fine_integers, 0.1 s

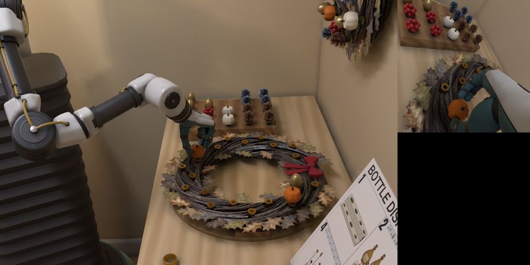R 431 -367 62, 0 0 -100, 94 35 0, 38, tips 16 21 124, 24 73 125, 7 75 125, -10 43 56, -22 41 51. Base. Camera 30 -1437 721, 31 82 -47, 92 -39 -6
43146,-36702,6239,17937,25763,21,3806,1596,2063,12401,2403,7281,12497,722,7457,12480,-984,4304,5608,-2198,4147,5076,0,0,0

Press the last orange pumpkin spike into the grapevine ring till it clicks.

44271,-34848,8906,17936,25774,-5,4680,1495,1563,12401,2413,7750,12505,622,7657,12480,-984,4004,6008,-2198,4047,5375,-11,6,-1
